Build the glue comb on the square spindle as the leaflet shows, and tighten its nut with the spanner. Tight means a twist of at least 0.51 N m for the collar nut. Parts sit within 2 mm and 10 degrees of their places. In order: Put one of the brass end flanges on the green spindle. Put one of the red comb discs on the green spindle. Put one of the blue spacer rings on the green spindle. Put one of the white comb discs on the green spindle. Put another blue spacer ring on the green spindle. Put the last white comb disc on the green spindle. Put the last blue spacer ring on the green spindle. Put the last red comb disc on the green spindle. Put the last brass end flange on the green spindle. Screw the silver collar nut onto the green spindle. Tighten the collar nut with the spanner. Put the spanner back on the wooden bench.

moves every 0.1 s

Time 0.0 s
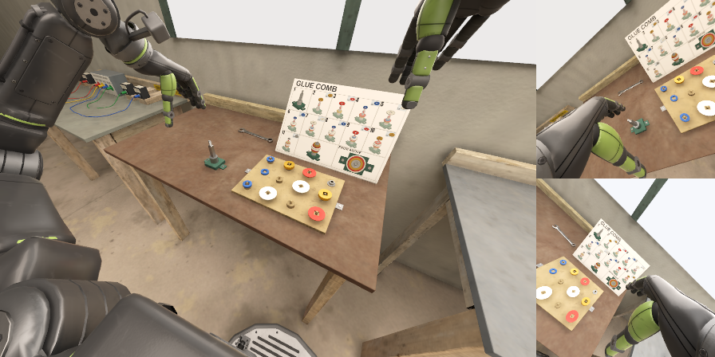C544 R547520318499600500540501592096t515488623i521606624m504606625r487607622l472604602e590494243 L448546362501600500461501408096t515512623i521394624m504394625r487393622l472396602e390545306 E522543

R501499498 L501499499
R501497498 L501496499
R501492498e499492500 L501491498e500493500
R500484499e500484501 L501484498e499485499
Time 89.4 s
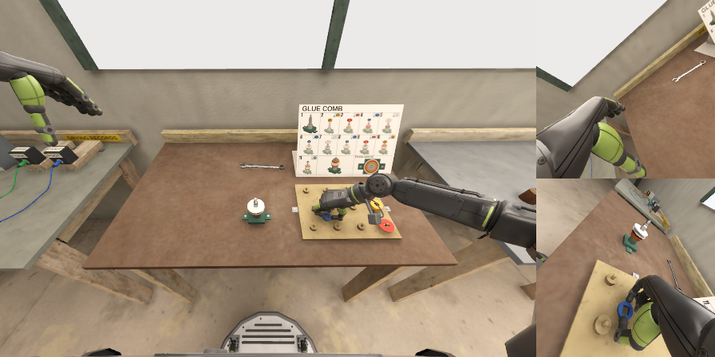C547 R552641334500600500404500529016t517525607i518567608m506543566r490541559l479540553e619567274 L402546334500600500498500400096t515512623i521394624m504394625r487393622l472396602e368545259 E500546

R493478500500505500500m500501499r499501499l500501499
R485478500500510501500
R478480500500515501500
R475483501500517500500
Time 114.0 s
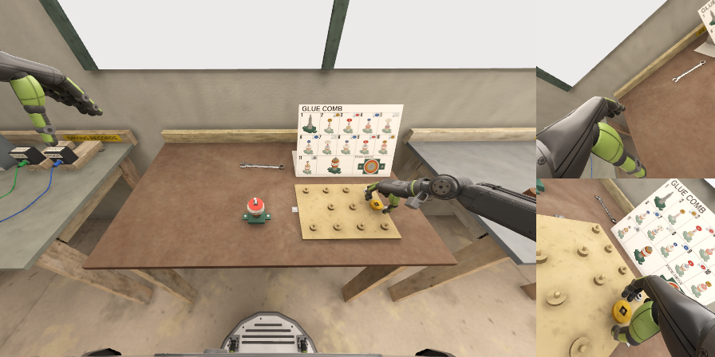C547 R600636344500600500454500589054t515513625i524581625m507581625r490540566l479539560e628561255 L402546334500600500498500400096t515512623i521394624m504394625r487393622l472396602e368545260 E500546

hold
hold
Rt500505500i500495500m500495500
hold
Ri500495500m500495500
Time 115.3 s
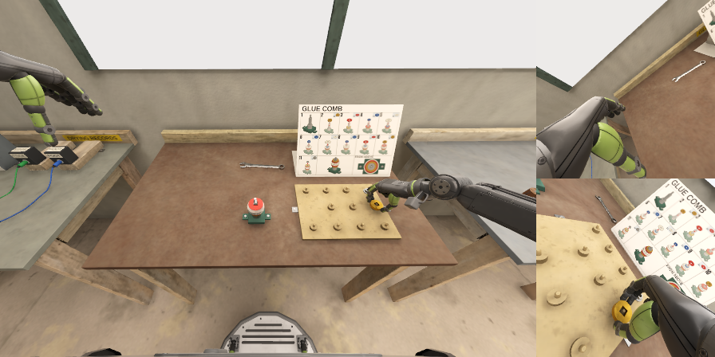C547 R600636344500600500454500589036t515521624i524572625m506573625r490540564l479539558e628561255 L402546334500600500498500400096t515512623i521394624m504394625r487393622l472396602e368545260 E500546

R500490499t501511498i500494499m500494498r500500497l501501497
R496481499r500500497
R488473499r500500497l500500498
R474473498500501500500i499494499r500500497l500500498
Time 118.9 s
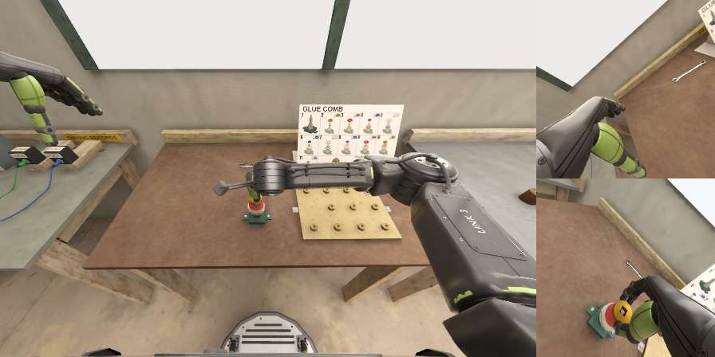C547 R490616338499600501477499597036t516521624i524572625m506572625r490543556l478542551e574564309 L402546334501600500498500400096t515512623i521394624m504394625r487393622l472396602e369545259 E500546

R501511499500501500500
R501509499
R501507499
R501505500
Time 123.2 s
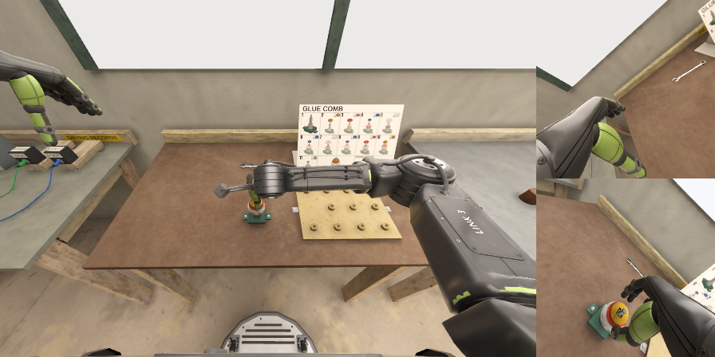C547 R490617338499600501478499597052t515513624i524580625m506580626r490541564l478539558e573565309 L402546334501600500498500400096t515512623i521394624m504394625r487393622l472396602e369544259 E500546

R502475498r500500502
R501480499l501500501
R501488499r500499501
hold
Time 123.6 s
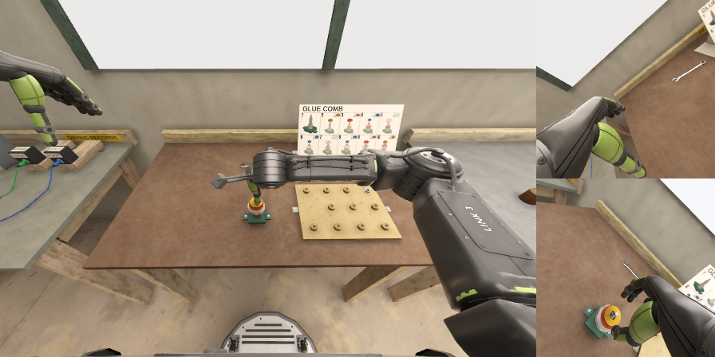C547 R490610338500600501478499597052t515513624i524580625m506580626r490540566l479539559e574561309 L402546334501600500498500400096t515512623i521394624m504394625r487393622l472396602e369545260 E500546

hold
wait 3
Rt500497501i499504501m500495498
Rt499490501i496512501m499479488
Rt500482500i495520500m499467469
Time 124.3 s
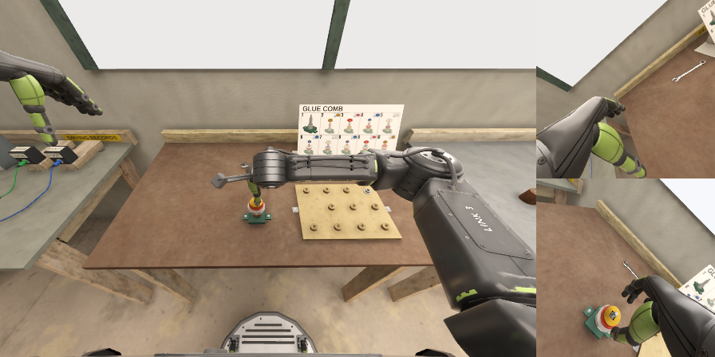C547 R490610338500600501478499597055t515509625i523586626m506571621r490540566l479539559e574561309 L402546334500600500498500400096t515512623i521394624m504394625r487393622l472396602e369545260 E500546

Rt500480498i494518498m500472461
Rt500485498i495512497m501486468
hold
Rm501498493
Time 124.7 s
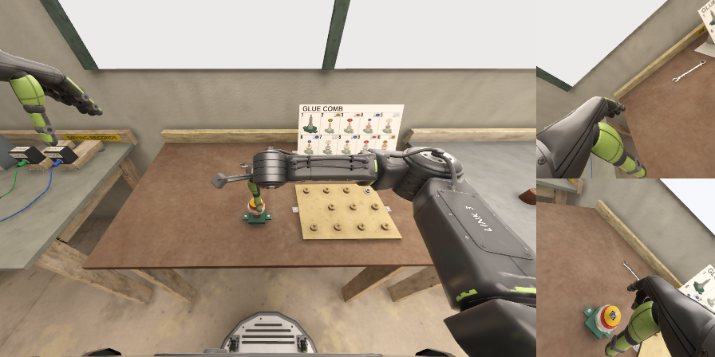C547 R490610338500600501478499597071t515488623i516605624m506543579r490540566l479539559e574561309 L402546334500600500498500400096t515512623i521394624m504394625r487393622l472396602e369545260 E500546

Rm500500495
R502499499t500510501i499494501m500501496
R506499500t500516501i499488502
R513501502t500514498i500487501
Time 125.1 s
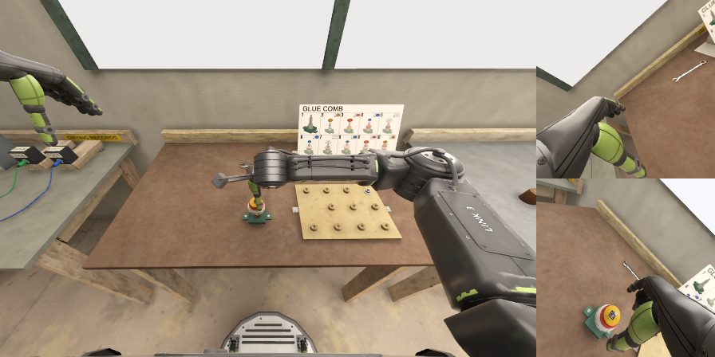C547 R491610338500600501478499597059t515498624i515599625m506544574r490540566l479539559e575561309 L402546334501600500498500400096t515512623i521394624m504394625r487393622l472396602e369545260 E500546

R525503505500501500500t500511493i500487494e521498494
R536504508t501512485i500489489e530497490
R545505511500502500500t501510485i501489483
R551507512500502500500t501511490i501490488
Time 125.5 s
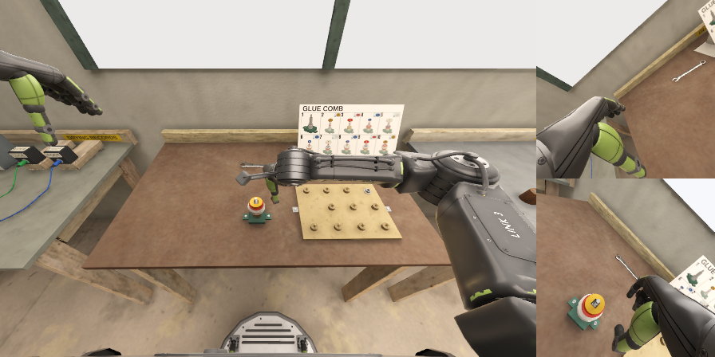C547 R505612342500600501479499598033t516514611i515581613m506544574r490540566l479539559e587561304 L402545334501600500498500400096t515512623i521394624m504394625r487393622l472396602e369544260 E500546

R553508512500502500500t501510496i502490494
R552507512500502500500t500502499i500499499e537501476
R552507512500503500500t500503499i500497499m500500498r500501498l500500499e534499475
R553507513t500501500i500496500m500500501r500501500l500500501e533498473
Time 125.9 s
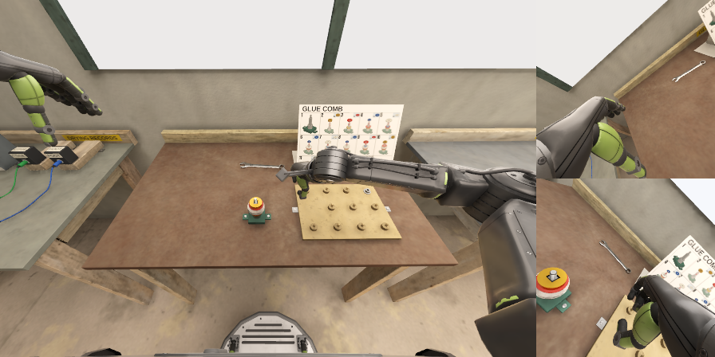C547 R527616347499600500483500598023t517521607i516574607m506544574r490540565l479539559e604562293 L402546334501600501498501400096t515512623i521394624m504394625r487393622l472396602e368545259 E500546

R553508513500502500500t500502500m500500501r500500501l500500501e530497473
R553507512500503500500i500500501m500500501
R553507512t500502499i500498499m500500499r500500499l500500499
R552507512501502500500t500501500i500499500m500500499r499500500l500500499
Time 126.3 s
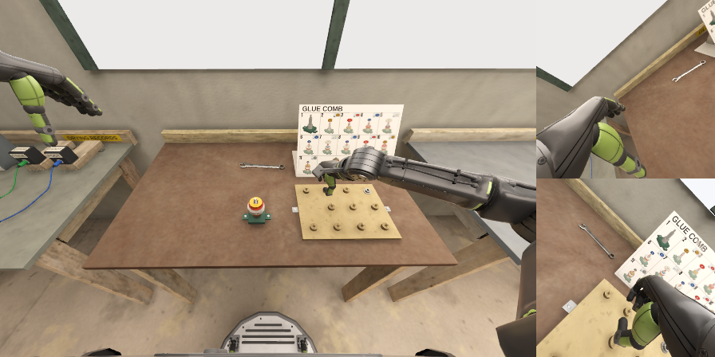C547 R550620352499600500486500599018t517524606i517570608m506544574r490540566l479539560e615561281 L402546334500600500498500400096t515512623i521394624m504394625r487393622l472396602e368545259 E500546

R552507513501502500500t500501499i500497499
R552507512500503500500t501500500i500501500m500500501r500500501
R552508512500503499500i500501500
R551510512500502499500t500500501e507497489
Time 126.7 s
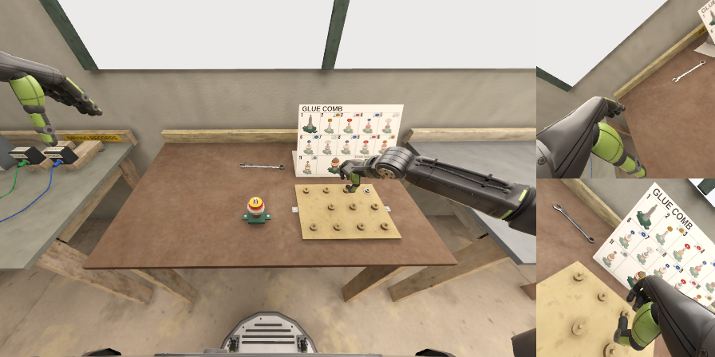C547 R573623358500600500489500599017t517525606i517569607m506544574r490540566l478539559e621561273 L402546334500600501498501400096t515512623i521394624m504394625r487393622l472396602e368545260 E500546

R550514512500502500500
R549517512500502500500
R543519510500502500500
R535518508501502500500
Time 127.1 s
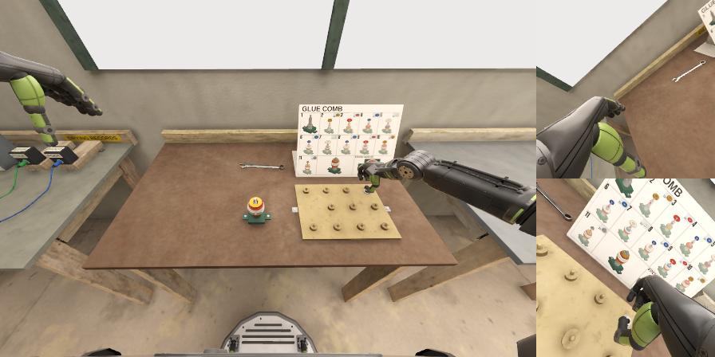C547 R593631363499600499492501600017t517525607i517569607m506544575r490540566l478539559e622562270 L402546334500600500498501400096t515512623i521394624m504394625r487393622l472396602e368545260 E500546

R523513505
R513508502500501499500
R506503500
hold
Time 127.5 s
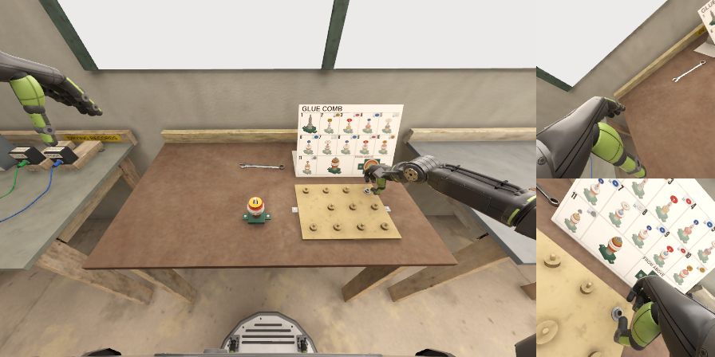C547 R601635364500600500493500600017t517525607i517569607m506544575r490540566l478539559e622564270 L402546334500600500498500400096t515512623i521394624m504394625r487393622l472396602e368545259 E500546

hold
hold
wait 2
R499499499
R498499500
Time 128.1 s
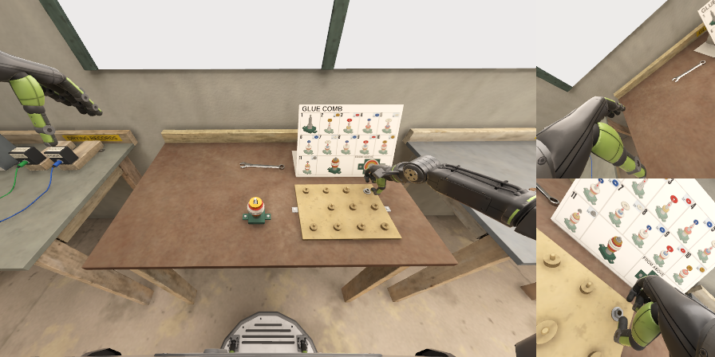C547 R601635364500600500494500600017t517525607i517569607m506544575r490540566l478539559e622564270 L402546334500600500498500400096t515512623i521394624m504394625r487393622l472396602e368545259 E500546

hold
R500499499
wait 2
R501502499
R502507498501499500500
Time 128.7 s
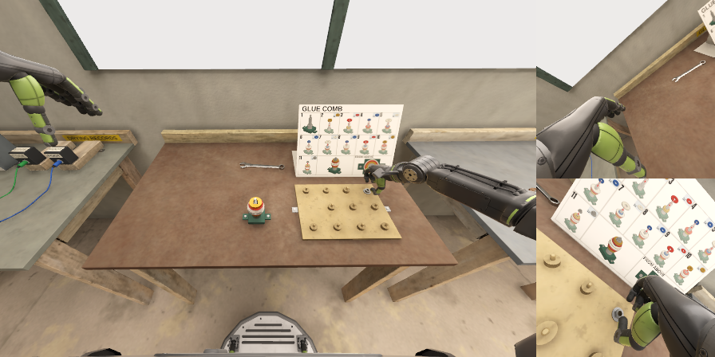C547 R601636364500600500494500600017t517525607i517569607m506544575r490540566l478539559e622564270 L402546334500600500498500400096t515512623i521394624m504394625r487393622l472396602e368545259 E500546

R502511498
R502513498500499500500
R501512499
R500507500
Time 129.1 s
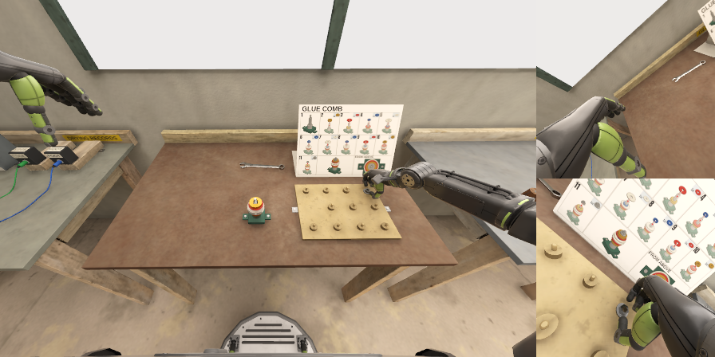C547 R601641364500600500492500600017t517525607i517569607m506544575r490540566l478539559e621566271 L402546334500600500498500400096t515512623i521394624m504394625r487393622l472396602e368545259 E500546

R500503499
hold
hold
hold
Rt500505500i500496501
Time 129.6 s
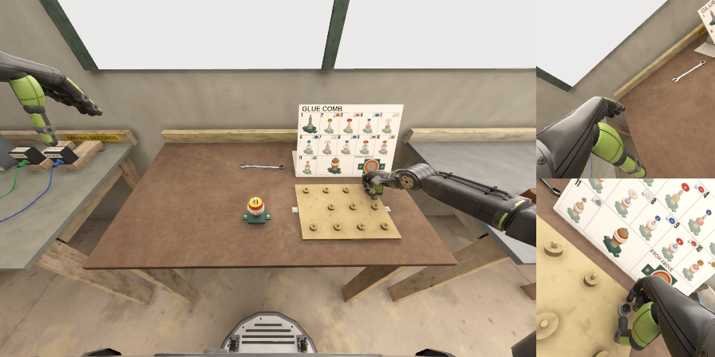C547 R601642364500600500492500600017t517525607i517569607m506544575r490540566l478539559e621567271 L402546334500600500498500400096t515512623i521394624m504394625r487393622l472396602e368545259 E500546

hold
Ri501495500
Ri501494500
Rt501501500i501495500
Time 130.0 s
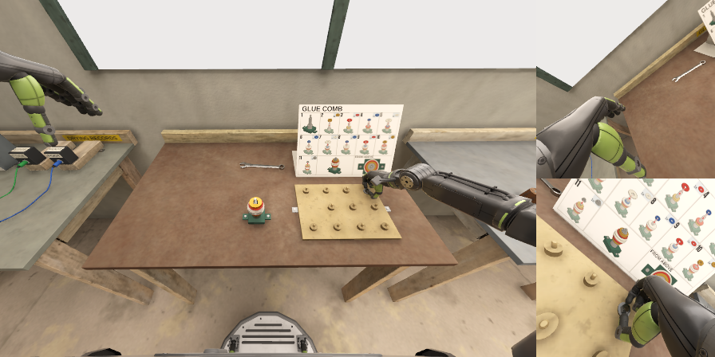C547 R601642364500600500492500600009t517530607i518564608m506544575r490540566l478539559e621567271 L402546334500600500498500400096t515512623i521394624m504394625r487393622l472396602e368545259 E500546

Rt500502500i500495500
Rt500503500i500494500
Rt500501499i500499499
Ri501498498m500500499r500500499
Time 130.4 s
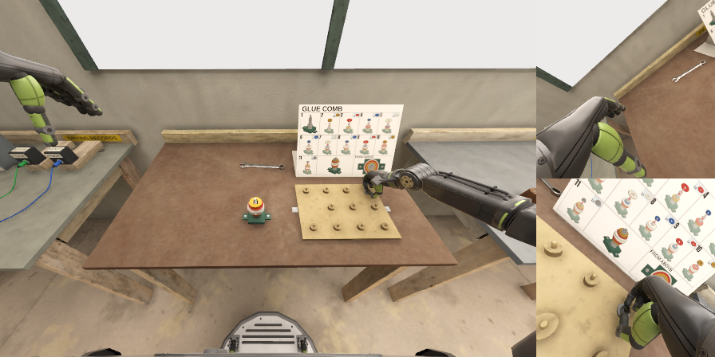C547 R601642364500600500492500600006t517531607i518560609m506544575r490540566l478539559e621567271 L402546334500600500498500400096t515512623i521394624m504394625r487393622l472396602e368545259 E500546

Rt501504497i501496497m500500497r500500497l501500498
R500496499
R500491499t500504498i500495498m500500497r500500497l501501497
R497484498500499500500i501494498m500500497r500500497
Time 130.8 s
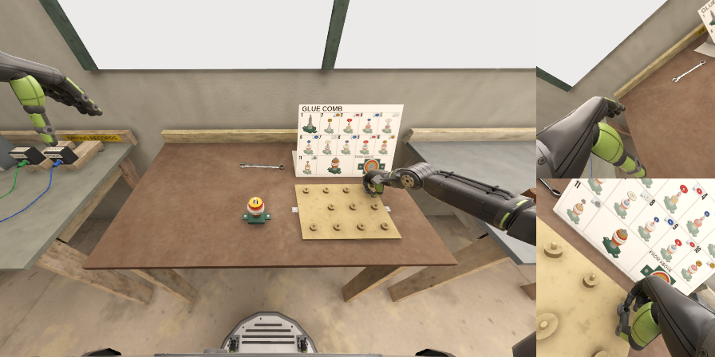C547 R601641364500600500492500600005t518532606i518560608m506544571r490540563l479539557e621566270 L402546334500600500498500400096t515512623i521394624m504394625r487393622l472396602e368545259 E500546

R492478497500497500500m500500497r500500497l501500498
R481477495501493500500m500500497r500500497l500500498e503489497
R468482491500488500500
R458485488500484500500m500500497r500501497l500500498
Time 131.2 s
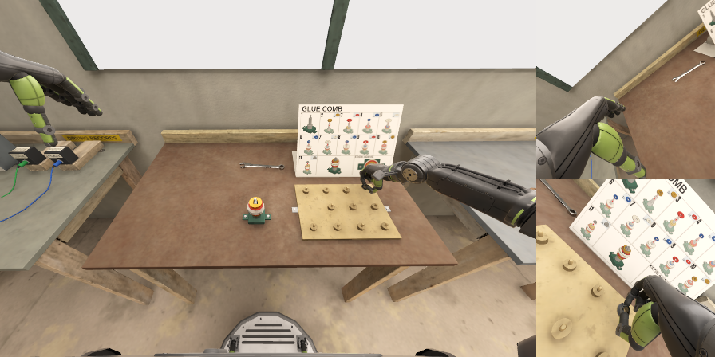C547 R593633362500600501482499598005t518532606i518560608m506544568r490540560l479540554e622563269 L402546334500600500498500400096t515512623i521394624m504394625r487393622l472396602e368545260 E500546

R453487487500482500500
R451487486500482500500m500500497r500501498l500501498
R451487486500482500500
R452487486500482500500m500501498r499501498e494496511
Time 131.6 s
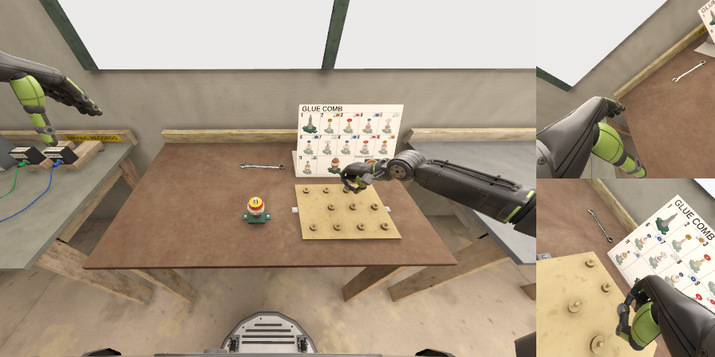C547 R572627357500600501456500590005t518532607i518560608m506544564r490541557l478541552e621562272 L402546334500600500498500400096t515512623i521394624m504394625r487393622l472396602e368545259 E500546

R451487486500482501500e491497515
R452488486499482500500m500501499r500501499l500501499e489498517
R452488487499481500500e487498519
R451487487500481500500
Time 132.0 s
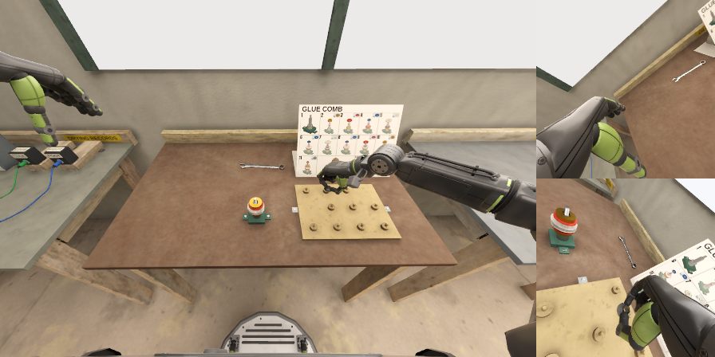C547 R551622352500600500433500574005t518532607i518560608m506545563r490542556l478542551e617561279 L402546334500600500498500400096t515512623i521394624m504394625r487393622l472396602e368545259 E500546

R452487486500482501500
R452487486500482501500
R452487486500482500500
R452487486500482500500e476497524
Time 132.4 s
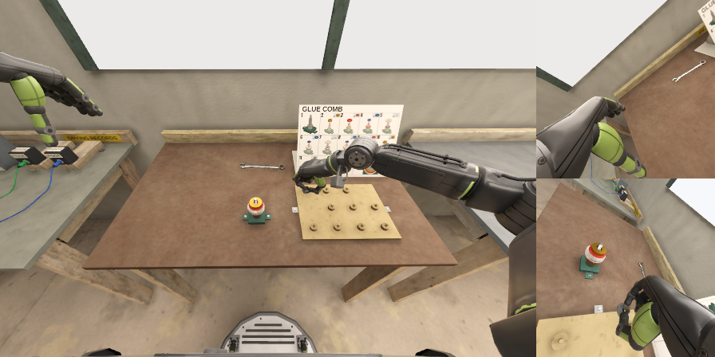C547 R530617346500600500415500553005t518532607i518560608m506545563r490542556l478542551e609561288 L402546334500600500498500400096t515512623i521394624m504394625r487393622l472396602e368545259 E500546

R452487487500482500500e474495524
R453488487500482500500
R453487486500482500500
R453487486500482501500
